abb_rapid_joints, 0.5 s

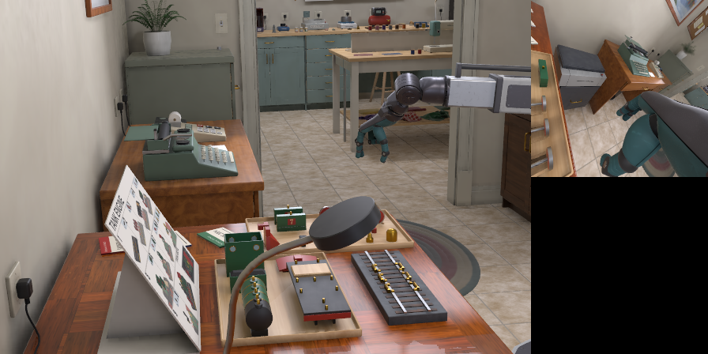R joints 17 94 103 -28 -67 48, 664 -277 168, 0 0 -100, 49 -87 0, 70, tips 15 5 122, 24 90 123, 6 90 123, -8 31 78, -19 32 71. Torso joints 586. Base. Camera 1399 1591 659, -21 -94 -26, -97 23 -3
MoveAbsJ [17.1,93.7,103.0,-27.6,-67.4,48.1], vmax, fine, tool0;
g_MoveTo 69.9;
Set_thumb [15.1,5.4,122.2];
Set_index [23.5,90.1,122.7];
Set_middle [6.3,90.4,123.0];
Set_ring [-8.5,31.4,77.9];
Set_little [-18.5,32.2,70.6];
Set_torso [586.2];
Set_base [0.0,0.0,0.0];

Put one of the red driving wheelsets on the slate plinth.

MoveAbsJ [9.0,89.1,135.9,-36.7,-79.0,76.2], vmax, fine, tool0;
g_MoveTo 69.7;
Set_thumb [15.2,5.2,122.1];
Set_index [23.5,90.1,122.9];
Set_middle [6.3,90.9,123.0];
Set_ring [-8.6,31.3,76.9];
Set_little [-17.8,32.8,71.1];
